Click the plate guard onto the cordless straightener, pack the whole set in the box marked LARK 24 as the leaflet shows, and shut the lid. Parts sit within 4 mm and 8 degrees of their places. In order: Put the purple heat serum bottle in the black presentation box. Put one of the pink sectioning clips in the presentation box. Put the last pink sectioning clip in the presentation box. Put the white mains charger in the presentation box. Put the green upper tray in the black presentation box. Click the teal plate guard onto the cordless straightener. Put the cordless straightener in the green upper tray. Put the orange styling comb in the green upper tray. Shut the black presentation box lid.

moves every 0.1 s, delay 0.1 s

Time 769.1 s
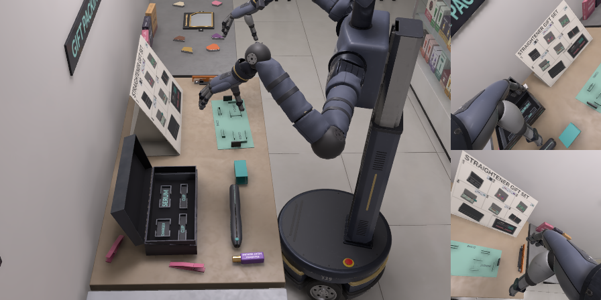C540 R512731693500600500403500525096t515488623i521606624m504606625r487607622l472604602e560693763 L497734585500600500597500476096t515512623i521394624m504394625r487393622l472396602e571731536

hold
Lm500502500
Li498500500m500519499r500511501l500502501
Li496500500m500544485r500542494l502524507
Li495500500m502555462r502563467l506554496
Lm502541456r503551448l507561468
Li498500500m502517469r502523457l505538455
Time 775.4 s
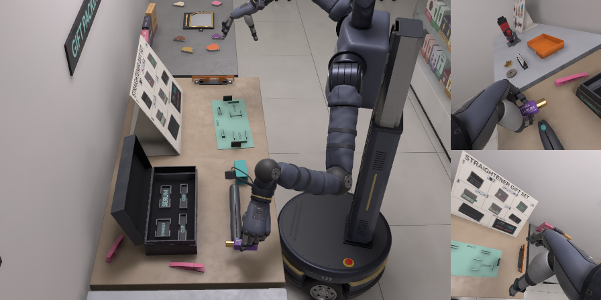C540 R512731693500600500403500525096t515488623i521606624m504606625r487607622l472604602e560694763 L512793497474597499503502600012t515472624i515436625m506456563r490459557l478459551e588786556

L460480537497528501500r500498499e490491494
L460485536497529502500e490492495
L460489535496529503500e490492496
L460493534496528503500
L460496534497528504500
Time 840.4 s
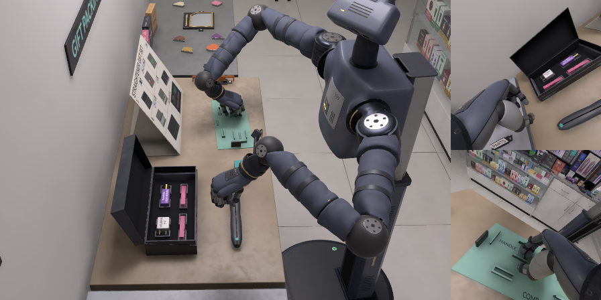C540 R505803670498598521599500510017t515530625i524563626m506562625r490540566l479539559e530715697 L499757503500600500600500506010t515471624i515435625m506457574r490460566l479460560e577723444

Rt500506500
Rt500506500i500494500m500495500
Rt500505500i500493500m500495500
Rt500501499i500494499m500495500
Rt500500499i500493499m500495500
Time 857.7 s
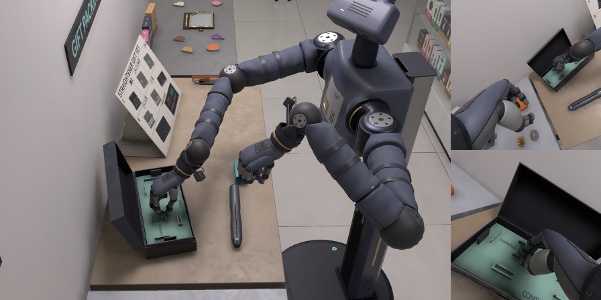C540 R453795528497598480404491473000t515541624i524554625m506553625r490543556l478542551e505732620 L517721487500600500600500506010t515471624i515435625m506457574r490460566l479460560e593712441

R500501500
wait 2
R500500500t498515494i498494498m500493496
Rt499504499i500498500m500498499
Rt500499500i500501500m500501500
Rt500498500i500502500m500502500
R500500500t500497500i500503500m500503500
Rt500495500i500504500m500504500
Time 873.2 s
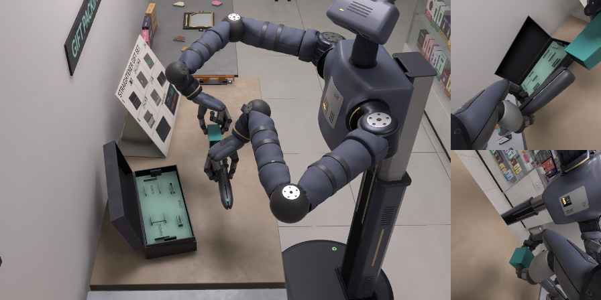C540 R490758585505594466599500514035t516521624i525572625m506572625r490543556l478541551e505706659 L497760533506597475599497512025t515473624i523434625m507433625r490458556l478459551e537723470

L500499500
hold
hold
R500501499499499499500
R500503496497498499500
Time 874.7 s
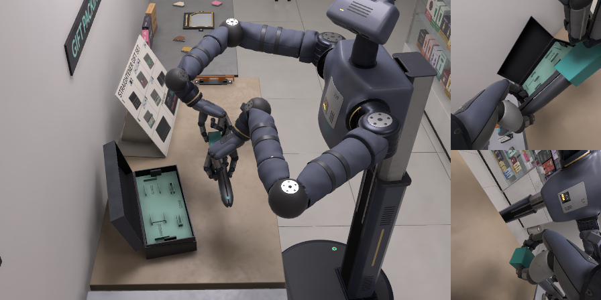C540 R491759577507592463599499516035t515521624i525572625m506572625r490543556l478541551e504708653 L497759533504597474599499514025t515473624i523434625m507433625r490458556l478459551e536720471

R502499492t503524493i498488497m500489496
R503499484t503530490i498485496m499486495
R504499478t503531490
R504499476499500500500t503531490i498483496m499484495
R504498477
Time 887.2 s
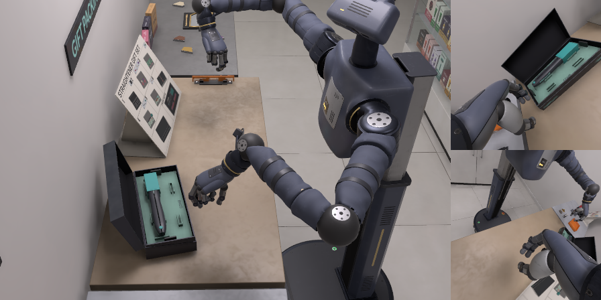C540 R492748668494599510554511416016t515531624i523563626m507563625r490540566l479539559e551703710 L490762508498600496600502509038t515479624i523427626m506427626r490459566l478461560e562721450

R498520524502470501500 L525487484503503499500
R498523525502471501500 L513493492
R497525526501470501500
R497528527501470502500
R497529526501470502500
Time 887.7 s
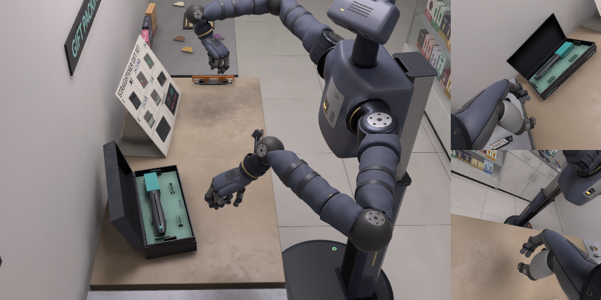C540 R490760682487599506590515459017t515531625i523563626m507563625r490540566l479539560e546705708 L500757503499600500600501506038t515479624i523427626m506427626r490459566l478461560e578718444

R498529527501470502500
R498528527500470502500e499503500
R498528527500470501500e502502501
R497528526500470501500
R497525527500470501500
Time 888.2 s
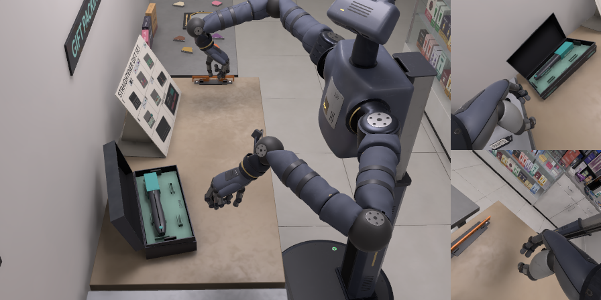C540 R489776696483598497598517513017t515531625i523563626m507563625r490540566l479539560e546707708 L499757503499600500600501506038t515479624i523427626m506427626r490459566l478461560e578718444

R497521527501470500500
R498516526501471499500
R498512526501471498500
R497508526502470498500
R497505526504470497500
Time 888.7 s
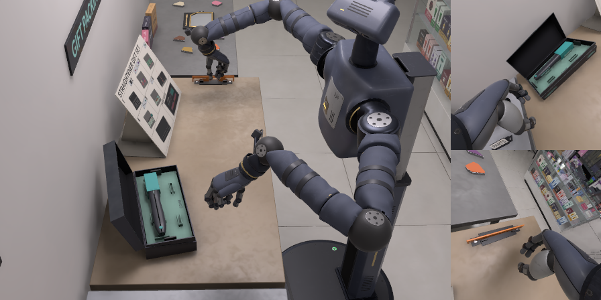C540 R487785711489599490576515563017t515531625i523563626m507563625r490540566l479539560e548710709 L499757503499600500600501506038t515479624i523427626m506427626r490459566l478461560e578718444

R497502525504471497500
R497501524504471498500
R498501524505470498500
R498501524506471499500
R498503523505473499500
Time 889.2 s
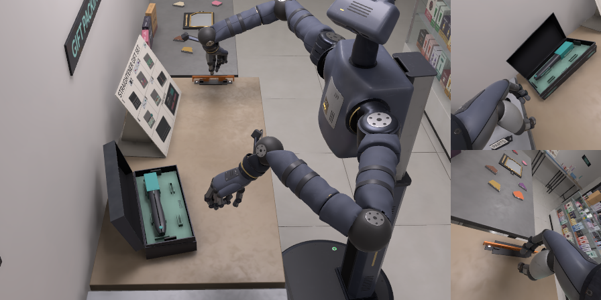C540 R486787725499600494530506595017t515531625i523563626m507563625r490540566l479539560e554712712 L499757503499600500600501506038t515479624i523427626m506427626r490459566l478461560e578718444

R499505520504476500500
R499511514503483500500
R500515508502490500500
R499511503501495501500
R500504501
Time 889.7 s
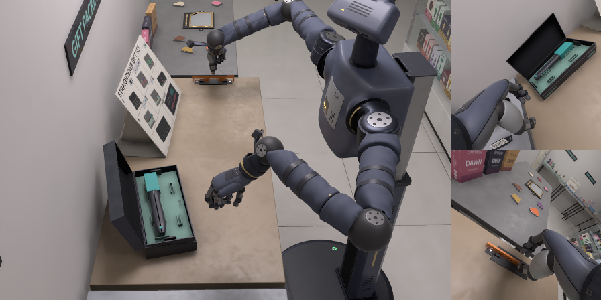C540 R486792733501600500498500600017t515531625i523563626m507563625r490540566l479539560e561714714 L500757503499600500600501506038t515479624i523427626m506427626r490459566l478461560e578718444

R500501500
hold
hold
hold
R500504500
R501508500
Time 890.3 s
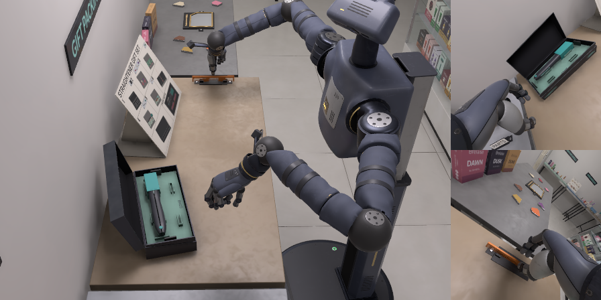C540 R486792733500600500497500600017t515531625i523563626m507563625r490540566l479539560e562714714 L499757503499600500600501506038t515479624i523427626m506427626r490459566l478461560e578718444

R501511500
R501512499500501500500
R501510499
R500508499
hold
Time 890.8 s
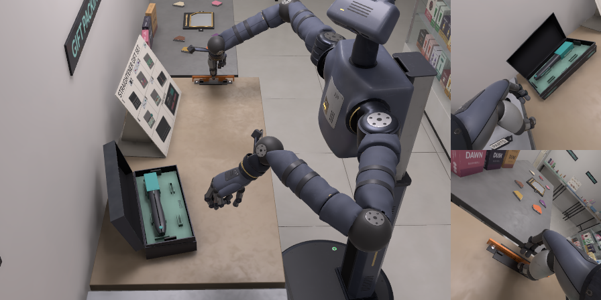C540 R486797733500600500498500600017t515531625i523563626m507563625r490540566l479539560e559715714 L499757503499600500600501506038t515479624i523427626m506427626r490459566l478461560e578718444

hold
hold
Rt500506500i500494500m500495500
hold
R500500500t500506500i500493500m500495500
Rt500505500i500493500m500495500
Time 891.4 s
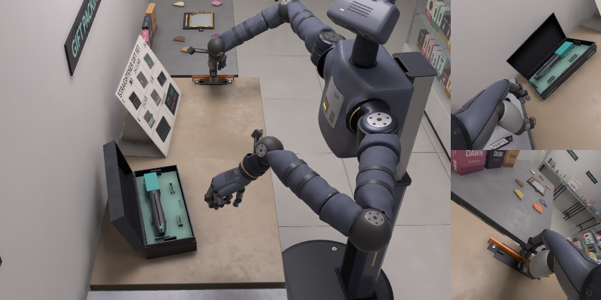C540 R486799733500600500498500600009t515535625i523559626m507559625r490540566l479539560e559715713 L499757503499600500600501506038t515479624i523427626m506427626r490459566l478461560e578718444

Rt500505500i500493500m500495500
Rt500505500m500494500
Rt500503498m500499499
Rt501507497i499495498m499499498r500500498l500500498
Ri499496498r500500497
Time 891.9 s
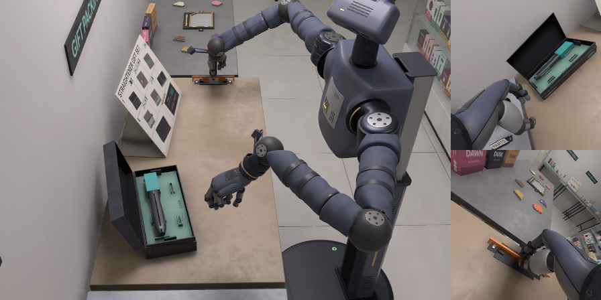C540 R486799733500600500498500600001t515537625i524553627m507554626r490540566l479539560e559715713 L500757503499600500600501506038t515479624i523427626m506427626r490459566l478461560e578718444

Rr500500497l501500497
Rr500500497
R500495499r500500497l501501498
R500486499
R499480490500497500500
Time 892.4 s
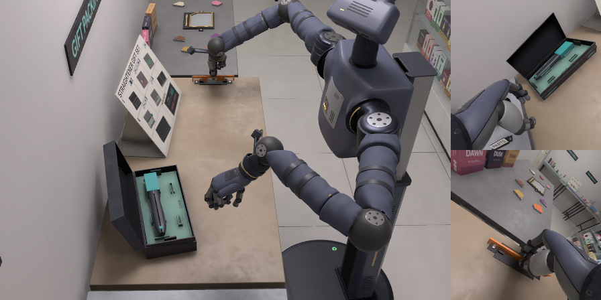C540 R486798733500600500498500600001t515538624i524553626m506555625r490540562l479540556e559715713 L499757503499600500600501506038t515479624i523427626m506427626r490459566l478461560e578718444

R498480475500493500500r500501499l500500499
R496484460500489500500
R494489448500486500500
R493493440500485500500
R493496438500484499500
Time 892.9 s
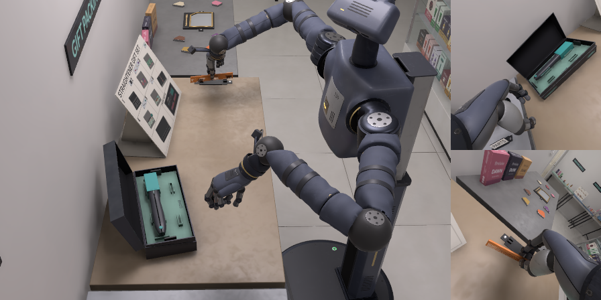C540 R484789717500600500483500599001t515538624i524553626m506555625r490541560l479540555e562714714 L500757503499600500600501506038t515479624i523427626m506427626r490459566l478461560e578718444

R493497439500484499500
R493497439500484500500
R493497439499484500500
R492497439499484500500e470494486
R493497439500484499500e467492484
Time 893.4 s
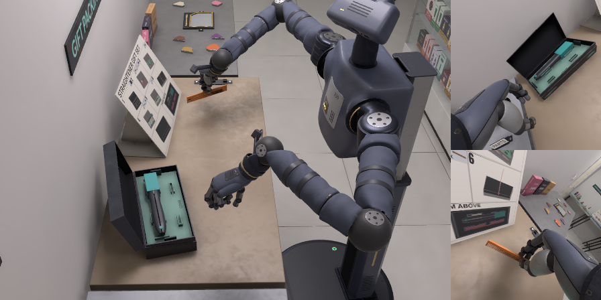C540 R480787683500600501454499589001t515538624i524553626m506555625r490541560l479540555e550713710 L499757503499600500600501506038t515479624i523427626m506427626r490459566l478461560e578718444

R492496439500483500500e465493479
R492497439499483500500e465495476
R492496440499484500500e465494473
R492496440499484500500e466495471
R492497439499484500500
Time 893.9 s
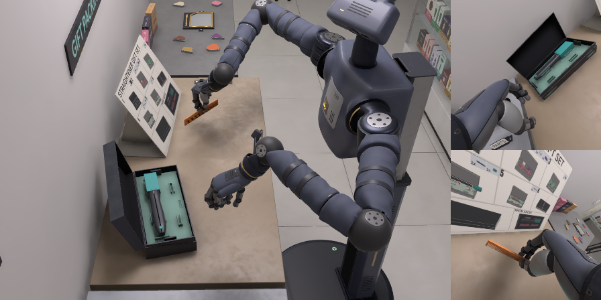C540 R476785650500600501429499571001t515539624i524553626m506555625r490541560l479540555e531709698 L499757503499600500600501506038t515479624i523427626m506427626r490459566l478461560e578718444

R492497439500484500500
R491496439500483500500
R491496439499483500500
R492497440499484500500
R491496440500484500500
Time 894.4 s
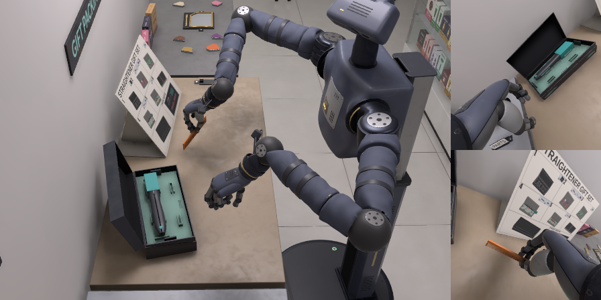C540 R471784616500600501411500545001t515539624i524553626m506555625r490541560l479540555e514708678 L499757503499600500600501506038t515479624i523427626m506427626r490459566l478461560e578718444

R491496440500484500500e481495458
R491496439499483500500
R490496439499483500500
R490496440499484500500
R490497440499484501500
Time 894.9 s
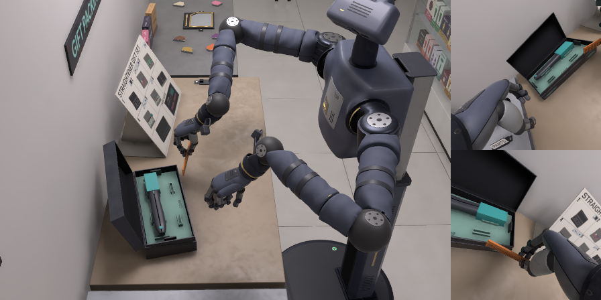C540 R466782583501600501401501516001t515539624i524553626m506555625r490541560l479540555e504708655 L499757503499600500600501506038t515479624i523427626m506427626r490459566l478461560e578718444

R490497441500484501500
R490497442500484500500
R491499448499486500500
R492501458499488501500
R494504469499491501500
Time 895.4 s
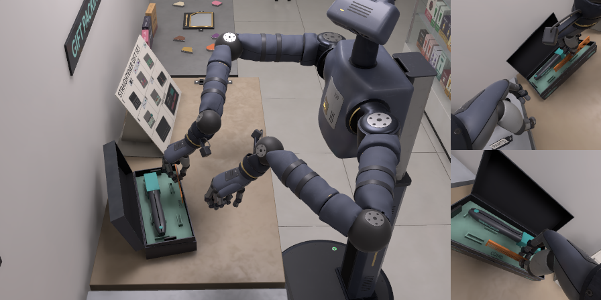C540 R461781551501600501401501487001t515539624i524553626m506555625r490541560l479540555e501710631 L499757503499600500600501506038t515479624i523427626m506427626r490459566l478461560e578718444

R496506480499494500500
R497508489499497500500
R498510496
R500510500
R500505501500500501500
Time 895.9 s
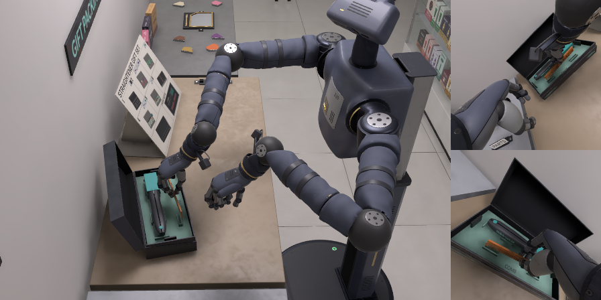C540 R459784540501600500403501476001t515539624i524553626m506555625r490541560l479540555e502714622 L499757503499600500600501506038t515479624i523427626m506427626r490459566l478461560e578718444

hold
R500500500
hold
hold
R500500501499501500500
R501501501498503501500
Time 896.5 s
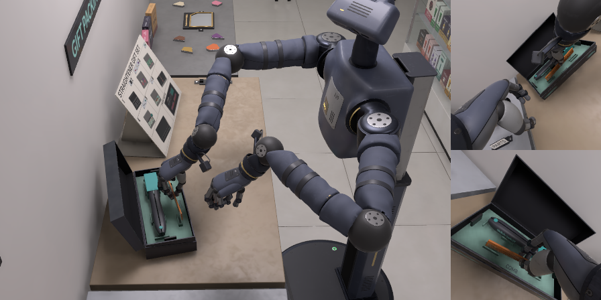C540 R459786540500600500403500477001t515539624i524553626m506555625r490541560l479540555e502714622 L499757503499600500600501506038t515479624i523427626m506427626r490459566l478461560e578718444

R502501501498504502500
R502501501498505502500
R501502501498504501500
R501502501499503501500
R501502501
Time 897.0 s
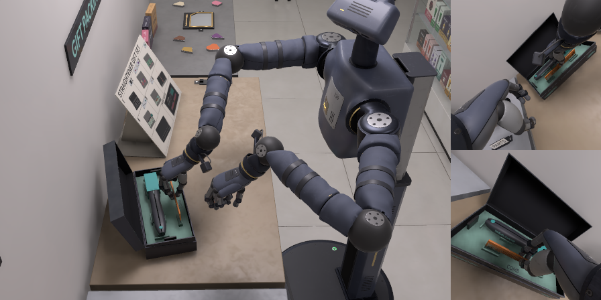C540 R460787541497600496401497484001t515539624i524553626m506555625r490541560l479540555e502715623 L499757503499600500600501506038t515479624i523427626m506427626r490459566l478461560e578718444

hold
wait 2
R500500499
R500501499
R501502500499500500500
R501502500
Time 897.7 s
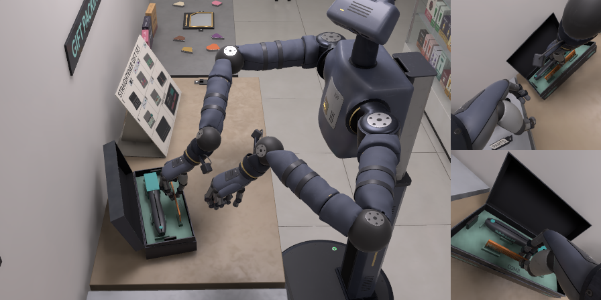C540 R460787541497600497401496484001t515539624i524553626m506555625r490541560l479540555e502716622 L499757503499600500600501506038t515479624i523427626m506427626r490459566l478461560e578718444

R500502501
R500503500
R500503501
R500502501
R499502501
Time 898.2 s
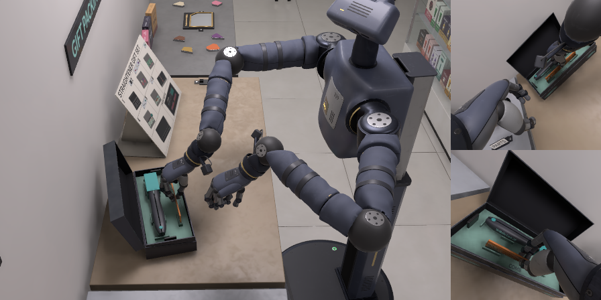C540 R460789541497600496401496485001t515539624i524553626m506555625r490541560l479540555e502717623 L499757503499600500600501506038t515479624i523427626m506427626r490459566l478461560e578718444

R500503501
R500503500501501501500
R500502499502501501500
R501502499502500501500
R501502499502500500500
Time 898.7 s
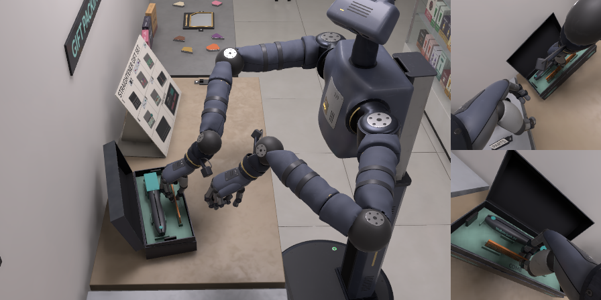C540 R460790541496600497401495485001t515539624i524553626m506555625r490541560l479540555e502717621 L499757503499600500600501506038t515479624i523427626m506427626r490459566l478461560e578718444

R500501499502500500500
R500500500
hold
hold
R500501500
R500502500
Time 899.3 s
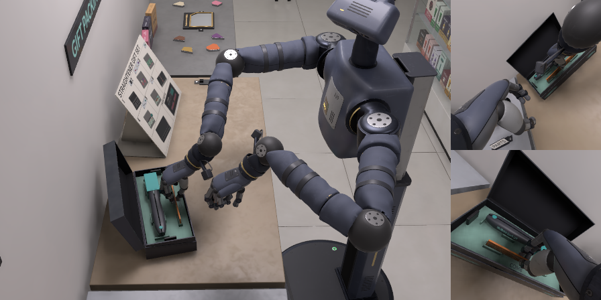C540 R460791541495600500401495485001t515539624i524553626m506555625r490541560l479540555e503717620 L499757503499600500600501506038t515479624i523427626m506427626r490459566l478461560e578718444

R500502500
R500502501t500505499m500498500
Rt500502500i500499500m500499500
Rt500499500i500501500m500501500
Rt500498500i500502500m500502500
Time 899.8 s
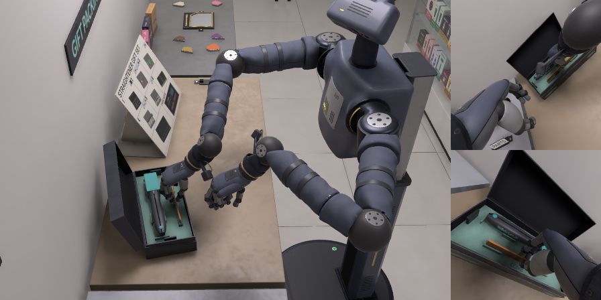C540 R460792541495600500401495485001t514538625i524553626m506555625r490541560l479540555e503718620 L499757503499600500600501506038t515479624i523427626m506427626r490459566l478461560e578718444

Rt500497500i500504500m500504500
R500500500t500496500i500505500m500505500
Rt501496500i500507500r500500502l500500502
Rl500499504
hold
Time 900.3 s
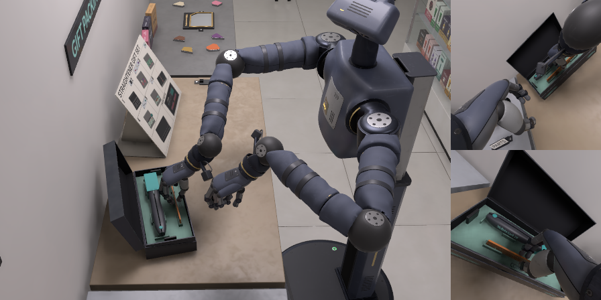C540 R460792541495600500401495485011t514534625i524559626m506561625r490541561l479540555e503718620 L499757503499600500600501506038t515479624i523427626m506427626r490459566l478461560e578718444

Rt500499500m500501500r500500502
Rl500500501
R500499500r500500502l500500501
Rr499500502
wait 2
Rr500500501
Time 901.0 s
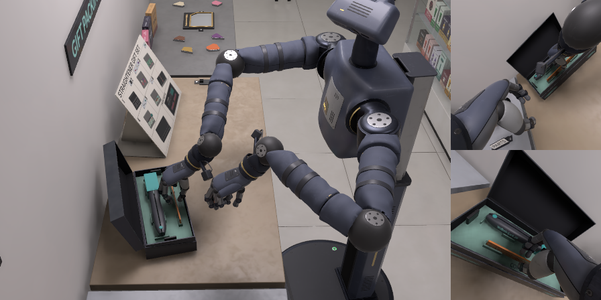C540 R460791541495600500401495485015t515532625i524562626m506562625r490541566l478539559e503718620 L499757503499600500600501506038t515479624i523427626m506427626r490459566l478461560e578718444

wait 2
R501490501
R501480504
R503475515
R507475528500499499500
R511477543
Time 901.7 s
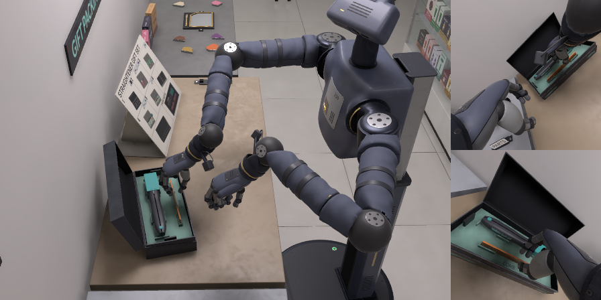C540 R461783545495600500401495485015t515532625i524562626m506562625r490541566l478539559e502713624 L499757502499600500600501506038t515479624i523427626m506427626r490459566l478461560e578718444

R513480553500498499500
R514482558
R514483559500498498500
R515483558
R515483558501499499500
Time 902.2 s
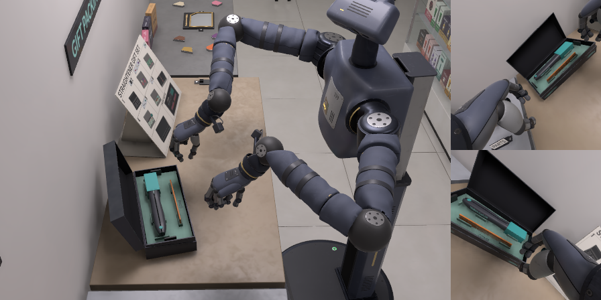C540 R468773574497600499402497482015t515532625i524562626m506562625r490541566l478539559e504704653 L499757503499600500600501506038t515479624i523427626m506427626r490459566l478461560e578718444

R514483558501499499500
R514483558501498498500
R514483558500498498500e539492556
R514483557500498498500
R514484553
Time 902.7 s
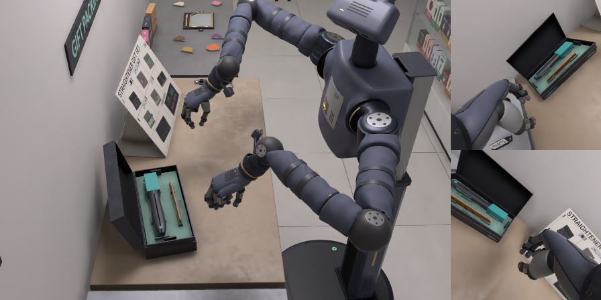C540 R476763605498600499402498479015t515532625i524562626m506562625r490541566l478539559e520699685 L499757503499600500600501506038t515479624i523427626m506427626r490459566l478461560e578718444

R513487548501499499500
R509490538501499499500
R506492527
R503496513
hold
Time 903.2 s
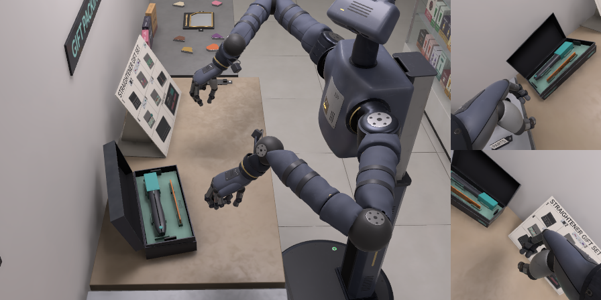C540 R481757626499600500403499477015t515532625i524562626m506562625r490541566l478539559e541702704 L500757503499600500600501506038t515479624i523427626m506427626r490459566l478461560e578718444

R500500500
hold
B500500499
B500500491
B500500476
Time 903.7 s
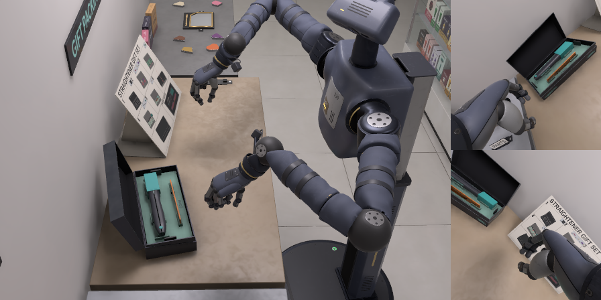C540 R482757627500600500403500478015t515532625i524562626m506562625r490541566l478539559e542702705 L499757503499600500600501505038t515479624i523427626m506427626r490459566l478461560e578718444

L499500501 B500500459
R500500502 B500500446
R500500503 B500500437
L500500502 B500500433
B500500433
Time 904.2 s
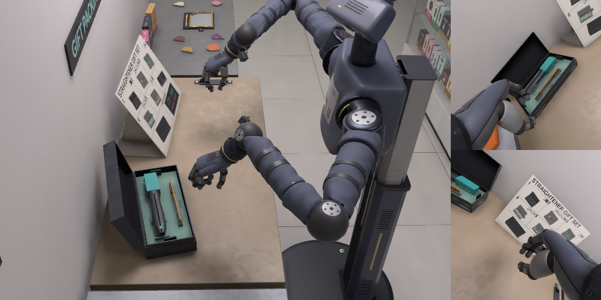C540 R492757650500600500400500496015t515532625i524562626m506562625r490541566l478539559e562702714 L486757525499600500599501487038t515479624i523427626m506427626r490459566l478461560e556718450

B500500439
B500500450
B500500464
L501500498 B500500480
hold
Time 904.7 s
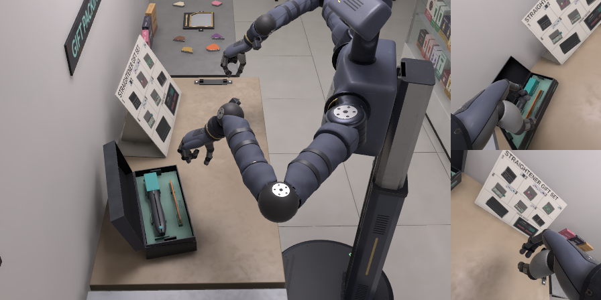C540 R507757671500600500401500515015t515532625i524562626m506562625r490541566l478539559e591702721 L478757549499600500595501468038t515479624i523427626m506427626r490459566l478461560e530718465

R499500498 L500500497
R499500498
hold
hold
hold
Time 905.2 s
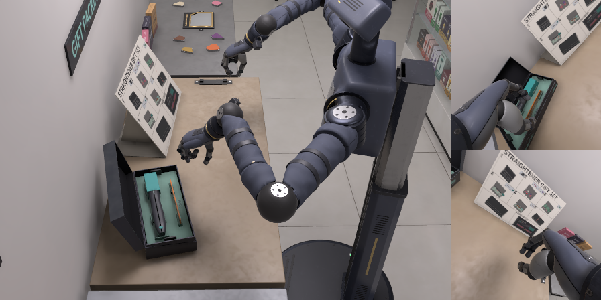C540 R507757670500600500401500515015t515532625i524562626m506562625r490541566l478539559e592702721 L478758549499600500595501468038t515479624i523427626m506427626r490459566l478461560e529718465

L490497493498497500500t500508500i500492500m500492500
L479494484496494499500t500510500i500490500m500490500
L469491477494491499500t500509500i500491500
L461489472492489499500
L456489469491488499500
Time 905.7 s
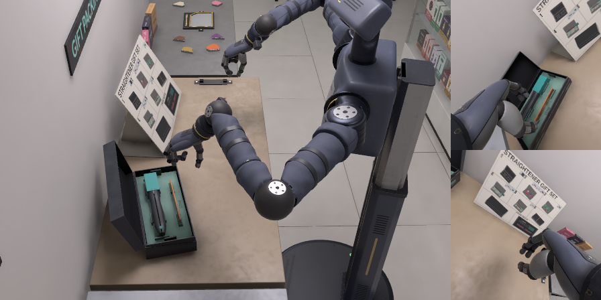C540 R507757670500600500401500515015t515532625i524562626m506562625r490541566l478539559e592702721 L468755541501600493598498478056t515489624i523417626m506417626r490459566l478461560e528717466

L454490467491487498500
L452490466491486498500
L452492465491486498500e481493518
L452494465491487498500e479492521
L452495466491487498500e479493526
